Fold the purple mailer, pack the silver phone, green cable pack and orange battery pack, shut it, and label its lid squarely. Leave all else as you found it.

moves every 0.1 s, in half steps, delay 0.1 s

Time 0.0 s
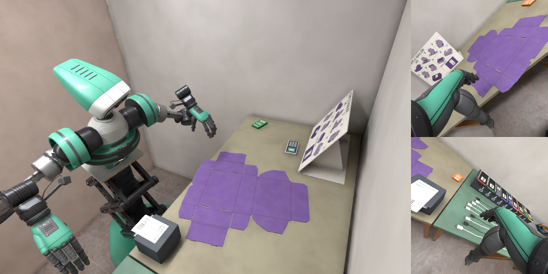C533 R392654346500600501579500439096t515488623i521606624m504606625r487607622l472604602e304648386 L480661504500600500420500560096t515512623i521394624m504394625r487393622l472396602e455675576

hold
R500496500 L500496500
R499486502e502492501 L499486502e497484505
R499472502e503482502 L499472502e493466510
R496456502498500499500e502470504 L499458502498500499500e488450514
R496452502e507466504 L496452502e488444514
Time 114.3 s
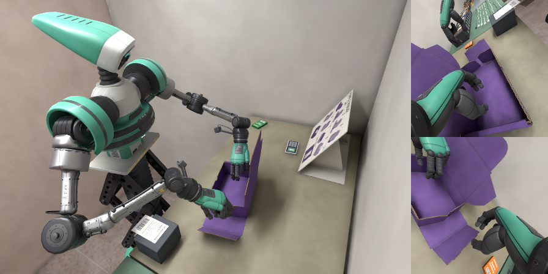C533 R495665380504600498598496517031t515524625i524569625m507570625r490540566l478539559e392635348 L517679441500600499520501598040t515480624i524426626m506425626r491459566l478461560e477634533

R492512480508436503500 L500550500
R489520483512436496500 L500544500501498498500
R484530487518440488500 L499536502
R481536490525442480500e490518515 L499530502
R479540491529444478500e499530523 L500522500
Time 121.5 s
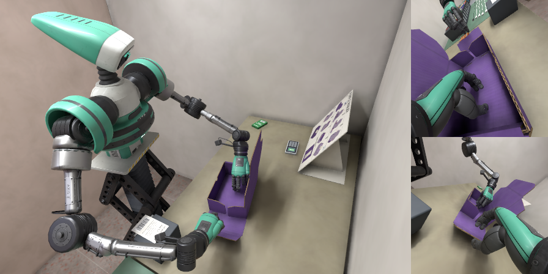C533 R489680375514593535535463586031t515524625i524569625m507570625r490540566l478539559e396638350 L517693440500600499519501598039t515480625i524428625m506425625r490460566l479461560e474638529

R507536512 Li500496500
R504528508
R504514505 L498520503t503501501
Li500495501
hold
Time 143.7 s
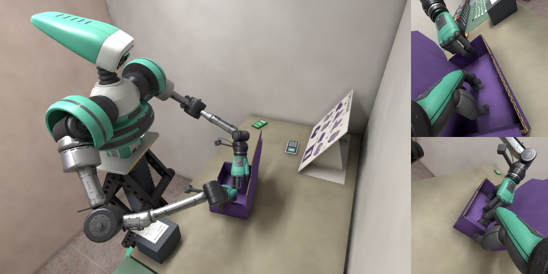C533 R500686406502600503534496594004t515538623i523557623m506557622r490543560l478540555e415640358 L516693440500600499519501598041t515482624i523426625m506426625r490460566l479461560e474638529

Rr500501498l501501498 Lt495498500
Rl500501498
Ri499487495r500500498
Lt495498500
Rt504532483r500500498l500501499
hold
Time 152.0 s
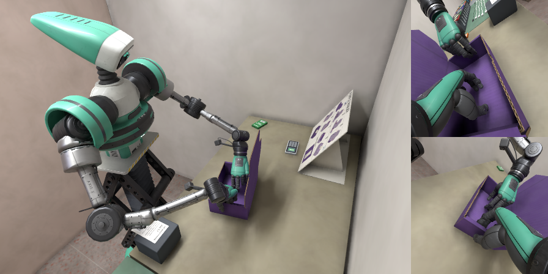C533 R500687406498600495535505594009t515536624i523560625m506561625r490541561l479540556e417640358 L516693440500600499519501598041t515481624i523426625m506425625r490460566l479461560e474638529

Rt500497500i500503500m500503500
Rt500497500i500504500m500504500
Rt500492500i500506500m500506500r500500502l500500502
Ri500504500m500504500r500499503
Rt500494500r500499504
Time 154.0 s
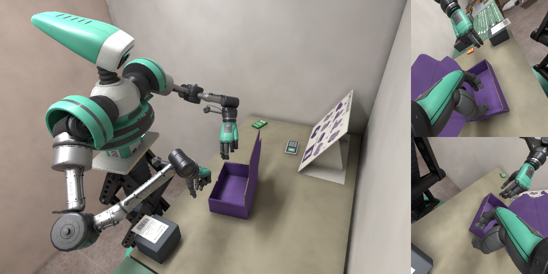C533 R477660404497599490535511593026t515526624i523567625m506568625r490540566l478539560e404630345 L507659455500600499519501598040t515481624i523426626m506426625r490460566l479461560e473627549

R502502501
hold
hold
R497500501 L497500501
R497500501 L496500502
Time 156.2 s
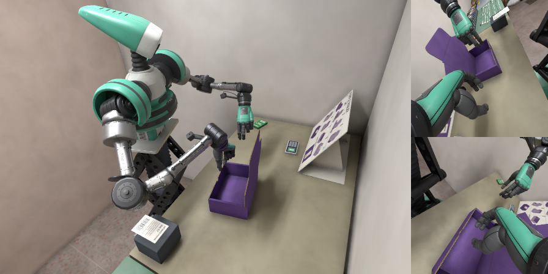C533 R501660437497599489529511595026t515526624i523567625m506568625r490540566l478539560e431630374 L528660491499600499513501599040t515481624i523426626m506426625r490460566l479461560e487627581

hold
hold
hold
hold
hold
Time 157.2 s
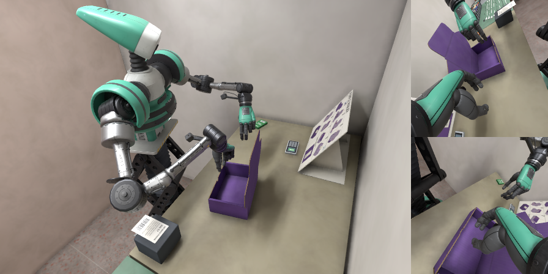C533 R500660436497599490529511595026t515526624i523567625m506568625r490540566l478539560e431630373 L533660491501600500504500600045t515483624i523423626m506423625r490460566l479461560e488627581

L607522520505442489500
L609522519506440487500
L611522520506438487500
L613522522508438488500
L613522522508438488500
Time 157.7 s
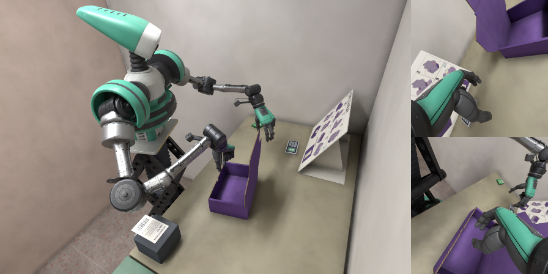C533 R500660436497599490529511595026t515526624i523567625m506568625r490540566l478539560e431630373 L559666496507600507457496590076t515499624i523408626m506407625r490460566l479461560e491628576

L611522520506440487500
L609524519506440487500
L605526519506444487500
L588532515507452490500
L564540511505464492500
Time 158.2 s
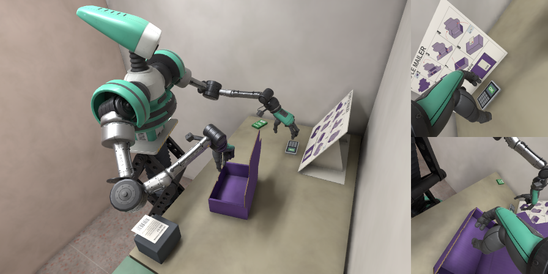C533 R501660436497599490529511595026t515526624i523567625m506568625r490540566l478539560e431630373 L587672501509598517418498557077t515499624i523407626m506407625r490460566l479461560e498630561

L536542507503478495500
L517538504
L504524501
hold
hold
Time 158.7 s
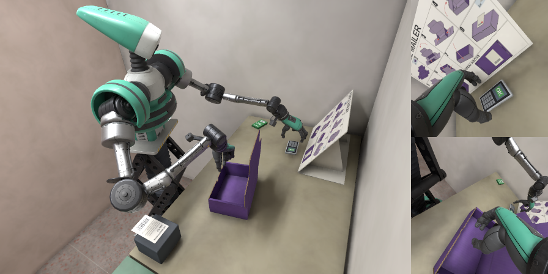C533 R501660436497599490529511595026t515526624i523567625m506568625r490540566l478539560e431630373 L596681503508598520409499541077t515499624i523407626m506407625r490460566l479461560e501630552

hold
hold
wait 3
L502516501
L502534501
L502548501
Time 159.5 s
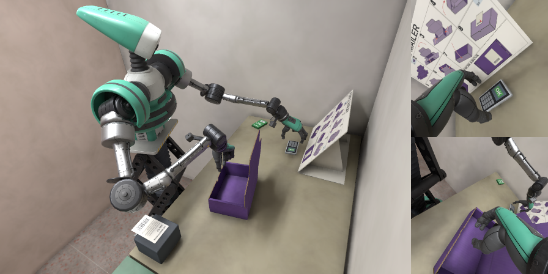C533 R500660436497599490529511595026t515526624i523567625m506568625r490540566l478539560e431630373 L596683503509597520409500541077t515499624i523407626m506407625r490460566l479461560e501631552

L503550499
L503544499
L500532500
L500516500
hold
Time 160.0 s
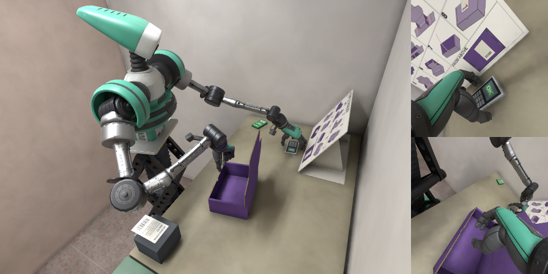C533 R501660436497599490529511595026t515526624i523567625m506568625r490540566l478539560e431630373 L597693503509598520409499541077t515499624i523407626m506407625r490460566l479461560e500633549

hold
Lt500497500i500501500m500503500
Lt500495500i500504500m500505500
Lt500495500m500505500
Lt500495500i500504500m500505500
Lt500495500i500504500m500505500
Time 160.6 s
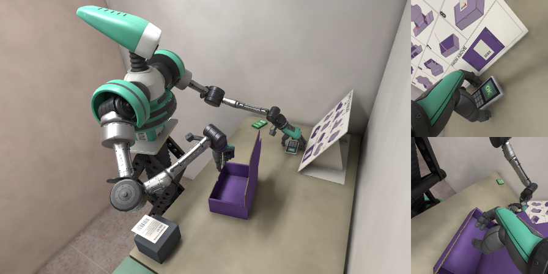C533 R501660436497599490529511595026t515526624i523567625m506568625r490540566l478539560e431630373 L597693503509598520409500541068t515494624i523411626m506412625r490460566l479461560e500633548

Lt500495500i500504500m500505500
Lt500495500i500504500m500505500
Lt500496500i500504500m500505500
Lt500496500i500504500m500505500
Lt500501500i500504500m501500500
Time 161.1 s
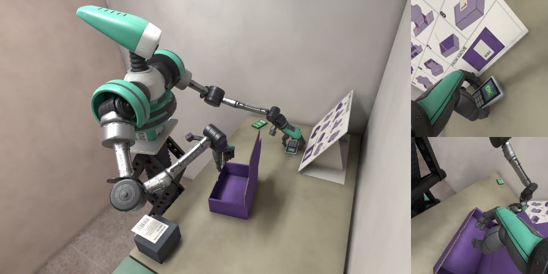C533 R501660436497599490529511595026t515526624i523567625m506568625r490540566l478539560e431630373 L597693503509598520409500541055t515488624i523417626m506419625r490460566l479461560e500633548

Li500504500m500499500
Li500505500
Lt500497500i500501500m500502500
Lt500491499i500502499m500504499r500500499l500500499
Lt501486499i500503499m500507499r500500497l501500497
Lt501486499i500505500
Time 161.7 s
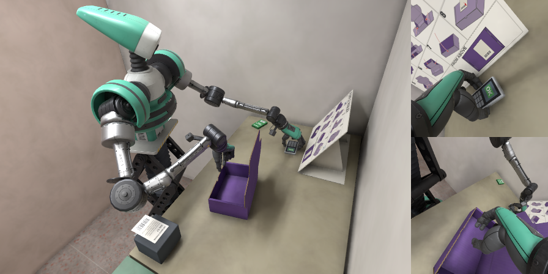C533 R501660436497599490529511595026t515526624i523567625m506568625r490540566l478539560e431630373 L597693503509598520409500541054t515488624i524420626m506420625r490460566l479461560e500633548

L500494500t501486499i499507500m500508499r500500497l501499497
L500470500r500500497l501500498
L500442500i499508499l500500498
L500424500r500500497l500500498
L500426500
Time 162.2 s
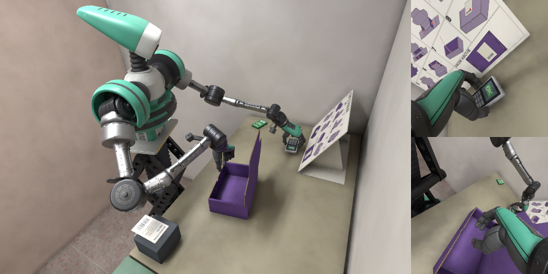C533 R501660436497599490529511595026t515526624i523567625m506568625r490540566l478539560e431630373 L597688503509598520409500541051t515487624i523420626m506421626r490460561l479460555e500632550

L500452500r500499497l500499498
L500480500
hold
Lr500499498l500499498
hold
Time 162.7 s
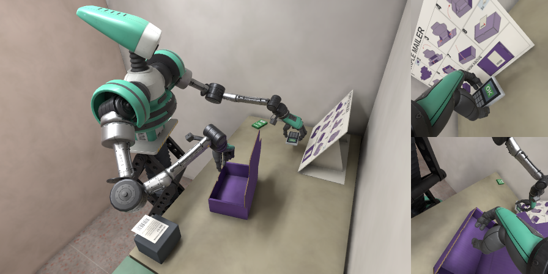C533 R501660436497599490529511595026t515526624i523567625m506568625r490540566l478539560e431630373 L597678503509597520409500541051t515487624i523421626m506421626r490459557l478459552e501630552

L487494494500502500500
L464484486500508500500r499499499e489504528
L437472475500516500500
L414464467500522500500
R491498489 L399458460500526500500
R477498466 L393456458500528500500
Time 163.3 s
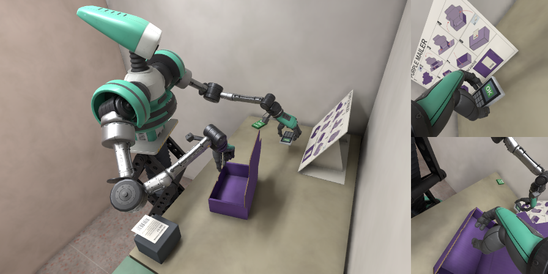C533 R501660436497599490529511595026t515526624i523567625m506568625r490540566l478539560e431630373 L586674499511597520413500550051t515487624i523421626m506421626r490458556l478458551e498632559

R457500438 L392456457499528502500
R442500414 L392456457501528503500
R436500408 L395456460501526503500
R440500413 L404460463501524503500
R446500422e431350459 L414464467499522502500
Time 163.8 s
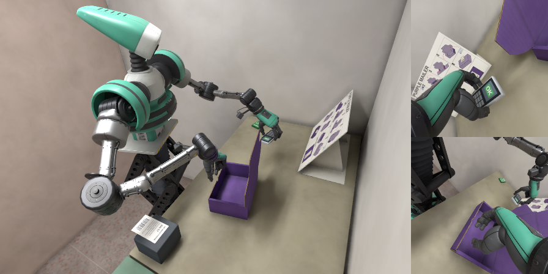C533 R490660421497599490529510595026t515526624i523567625m506568625r490540566l478539560e414618364 L560663489516597517427500568051t515487624i523421626m506421626r490458556l478458551e492633569

R459498439500498500500 L423470471499520502500
R470498459500496500500e507302486 L429472473500518500500
R476500467 L434472473502516501500
R484498470 L424468469501520503500
R489498483499502502500 L409460464499524502500
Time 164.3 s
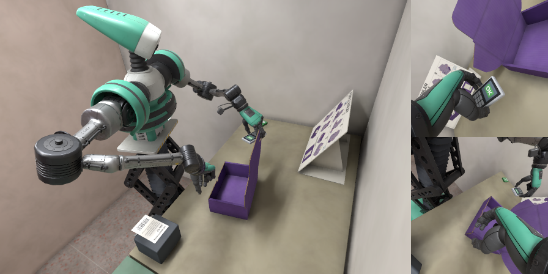C533 R480660407497599490528510595026t515526624i523567625m506568625r490540566l478539560e408577358 L541656482518597514439500580051t515487624i523421626m506421626r490458556l478458551e490633571

L403448465499526502500e510494492
L413436472500528500500
R500500500 L437418487500528500500
L460404502499528502500
L477398509501526503500
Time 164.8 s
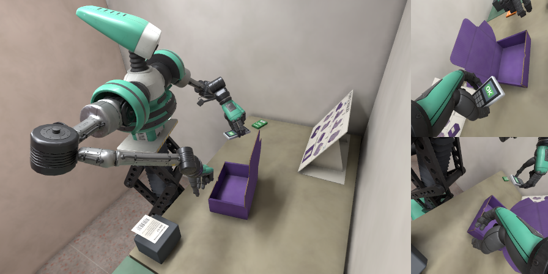C533 R479660405497599490529511595026t515526624i523567625m506568625r490540566l478539560e407573359 L520642475521597509459500591051t515487624i523421626m506421626r490458556l478458551e493631569

L485406505501526503500
L488440482500528500500
L488486456500528500500
L489530430502528501500
L490558414499526502500
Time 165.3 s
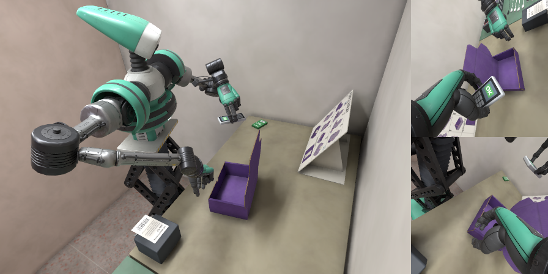C533 R479660405497599490529511595026t515526624i523567625m506568625r490540566l478539560e407573359 L515625472523597504481500598051t515487624i523421626m506421626r490458556l478458551e501626563

L489572407499526502500
L491576405500526500500
L491574405498528499500
L489574404498528499500
L488576406498528499500
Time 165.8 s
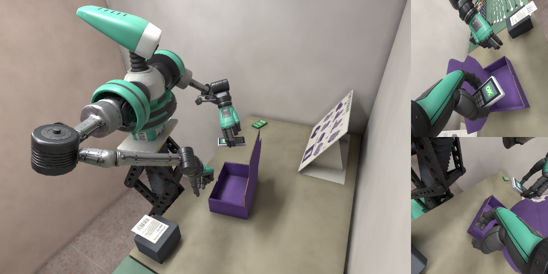C533 R479660405496599490529511595026t515526624i523567625m506568625r490540566l478539560e407573359 L513641450522598500504499600051t515487624i523421626m506421626r490458556l478458551e501631548

L491576405498526499500
L491578408498526499500
L491580415498524499500
L494588433498520499500
L495598456498512499500
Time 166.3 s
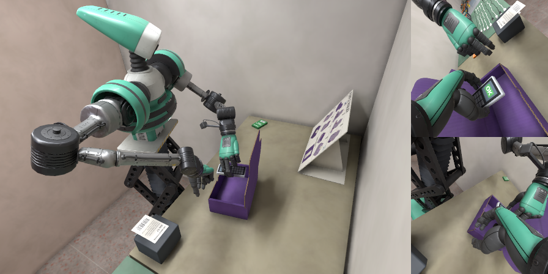C533 R479660405497599490529511595026t515526624i523567625m506568625r490540566l478539560e407573359 L510660427522598495527499596051t515487624i523421626m506421626r490458556l478458551e499634532

L497604479497506501500
L499604494
L502590501
L501572503
L500550500
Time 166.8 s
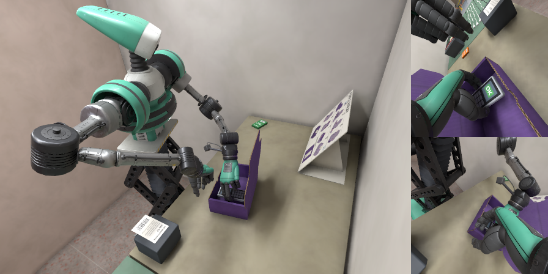C533 R479660405497599490529511595026t515526624i523567625m506568625r490540566l478539560e407573359 L509685420521598493533500594051t515487624i523421626m506421626r490458556l478458551e493640528

L499536502501500498500
L500518500
hold
L501502503
hold
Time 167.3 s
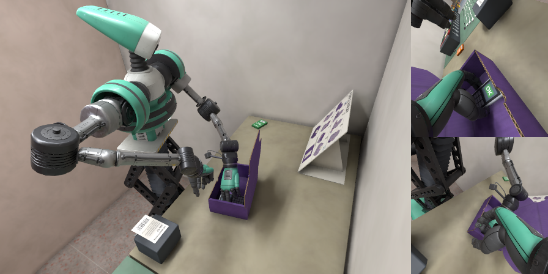C533 R479660405497599490529511595026t515526624i523567625m506568625r490540566l478539560e407573359 L509692420521597493533500594051t515487624i523421625m506421626r490458556l478458551e491641527

hold
hold
hold
R502498501
R503498499
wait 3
Lt500491499i500504500m500504499
Lt500498500i500501500m500501500
Lt500501500i500499500m500499500
Lt500502500i500499500m500499500
Lt500502500i500498500m500498500
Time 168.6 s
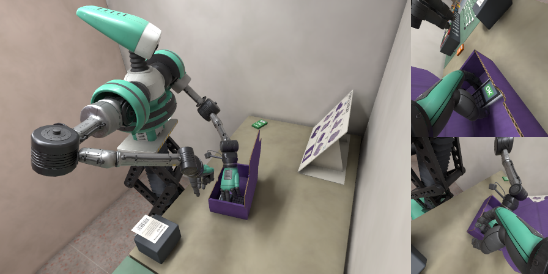C533 R479660405497599490529511595026t515526624i523567625m506568625r490540566l478539560e407573359 L509692420521597493533500594054t515489624i523420626m506419626r490458556l478458551e491642527

L500502500t500502500i500497500m500498500
Lt500504500i500494500m500495500r500501502l500501501
Lt500503500i500493500r500502506l501503503
Li501493500r500500505l501502505
Li501494500r500500503
R500500500 L500494500r500500502l500500502
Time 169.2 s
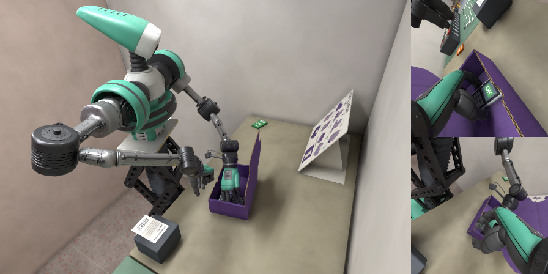C533 R479660405497599490529511595026t515526624i523567625m506568625r490540566l478539560e407573359 L509692420521597493533500594064t515493625i523414625m506414626r490459561l479461555e491642527

L500470500r500500502l500500502
L499440497i500499500r500500502
L499410497i500502500r500500502
L501398503499498502500i500503500r500500502l501500502
L506402516499492502500r500500502
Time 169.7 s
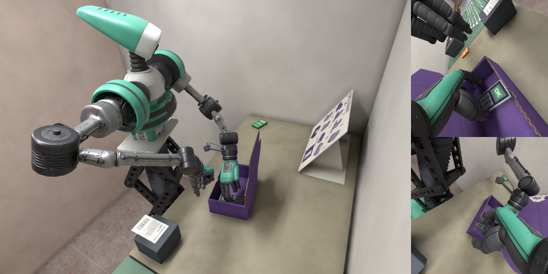C533 R479660405497599490529511595026t515526624i523567625m506568625r490540566l478539560e407573359 L509680420522597493533500594065t515493624i524412626m506414626r490459564l478461557e494640528

L513420535499482502500t500504500i500497500m500495500
L522448565498470503500t500510500i500490500m500489500r500501501l500500501
L528472588496458502500t500515500i500485500m500485500
L533490603495450504500t500515498i500485498m500485499
L534496609495448504500
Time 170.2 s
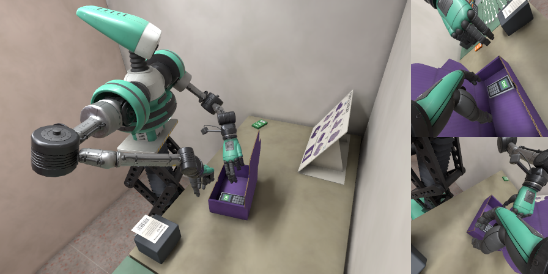C533 R480660405497599490529511595026t515526624i523567625m506568625r490540566l478539560e407574359 L514665434521598495510503599090t515505624i524399626m507401626r490460566l479461559e496638539

L534498611495446504500m500495500
L536498612496446502500i500497499
L537498611498446503500
L537500611497446505500
L536500612495446504500
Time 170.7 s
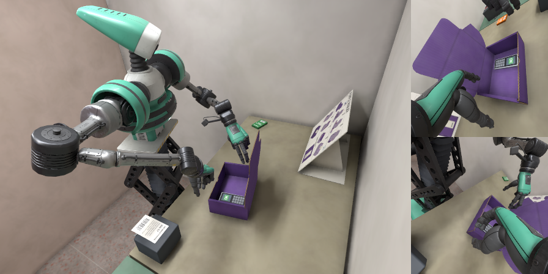C533 R479660405497599490529511595026t515526624i523567625m506568625r490540566l478539560e407574359 L523664462519598500464507593096t515512623i524396625m507394626r490460566l479461559e488640562

L536500612496446502500
L539502612496446502500
L540504610497446505500
L543508610497446505500
L544510608498446503500
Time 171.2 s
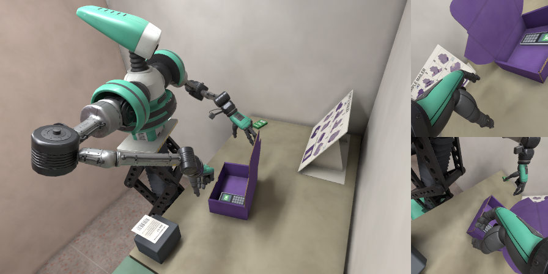C533 R479660405497599490529511595026t515526624i523567625m506568625r490540566l478539560e407574359 L532665490514599503426509566096t515512623i524395625m507394626r490460566l479461559e477636581

L546514609496446502500
L546512609496446502500
L546512609495446504500
L547512607495446504500
L546512609498446503500
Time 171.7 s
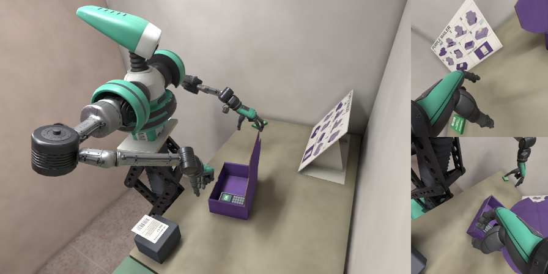C533 R479660405497599490529511595026t515526624i523567625m506568625r490540566l478539560e407574359 L544668516509600504404508525096t515512623i524395625m507394626r490460566l479461559e469630591

L544512608498446503500e489486517
L544510608496446502500e492488512
L544512608495446504500e496494507
L544510608495446504500
L544512608497446505500
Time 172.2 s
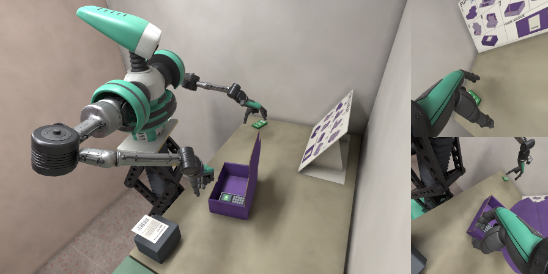C533 R479660405497599490529511595026t515526624i523567625m506568625r490540566l478539560e407573359 L555671543504600503402504479096t515512623i524395625m507394626r490460566l479461559e466626595

L543512605496446502500
L540518596496450502500
L532526579499460502500
L523534556499472502500
L512538532500486500500
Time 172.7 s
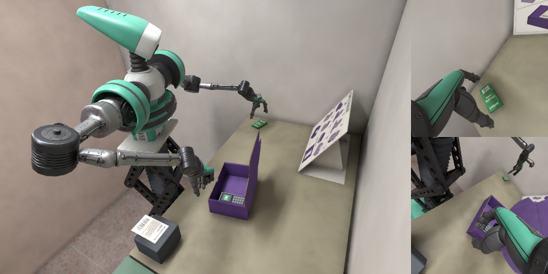C533 R480660405497599490529511595026t515526624i523567625m506568625r490540566l478539560e407573359 L565676567500600500419500442096t515512623i524395625m507394626r490460566l479461559e468629593

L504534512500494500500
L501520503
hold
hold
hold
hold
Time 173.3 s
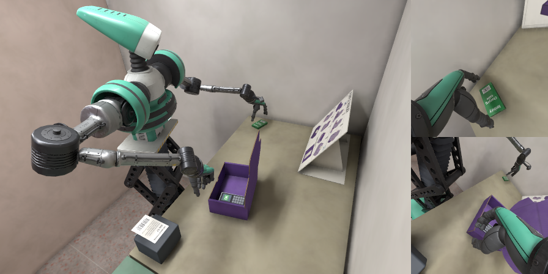C533 R479660405497599490529511595026t515526624i523567625m506568625r490540566l478539560e407573359 L566681569500600500422500438096t515512623i524395625m507394626r490460566l479461559e468631591

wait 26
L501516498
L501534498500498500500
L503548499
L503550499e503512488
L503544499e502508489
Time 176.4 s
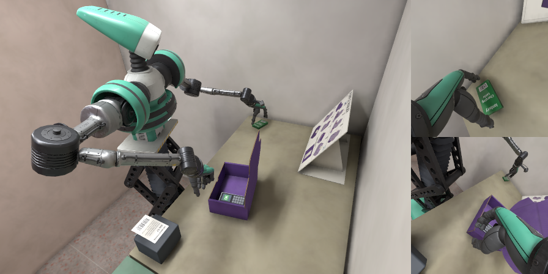C533 R479660405497599490529511595026t515526624i523567625m506568625r490540566l478539560e407573359 L566688569500600500422500437096t515512623i524395625m507394626r490460566l479461559e468633589

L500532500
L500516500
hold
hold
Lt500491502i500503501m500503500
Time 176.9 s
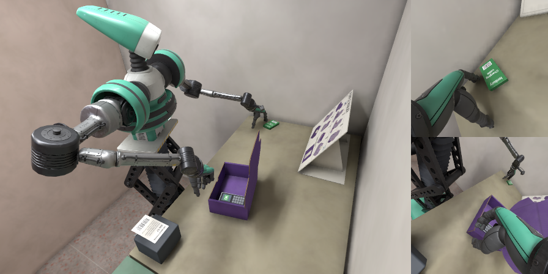C533 R479660405497599490529511595026t515526624i523567625m506568625r490540566l478539560e407574359 L566694569500600500422500437096t515512623i524395625m507394626r490460566l479461559e468635587

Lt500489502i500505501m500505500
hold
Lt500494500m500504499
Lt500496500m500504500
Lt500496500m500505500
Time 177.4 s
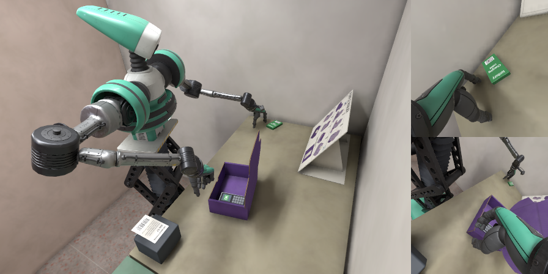C533 R479660405497599490529511595026t515526624i523567625m506568625r490540566l478539560e407574359 L566694569500600500422500437083t515500624i523405627m507400625r490460566l479461559e468635587

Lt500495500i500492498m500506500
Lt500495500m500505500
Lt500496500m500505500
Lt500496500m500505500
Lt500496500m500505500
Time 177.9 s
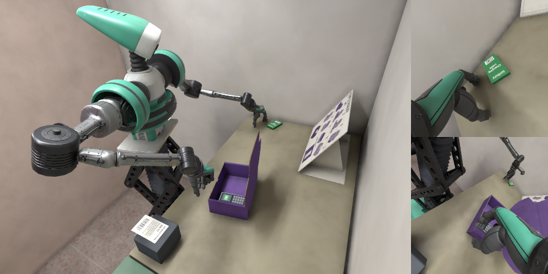C533 R479660405497599490529511595026t515526624i523567625m506568625r490540566l478539560e407574359 L566694569500600500422500437076t515494624i523397625m506408625r490460566l479461559e468635587

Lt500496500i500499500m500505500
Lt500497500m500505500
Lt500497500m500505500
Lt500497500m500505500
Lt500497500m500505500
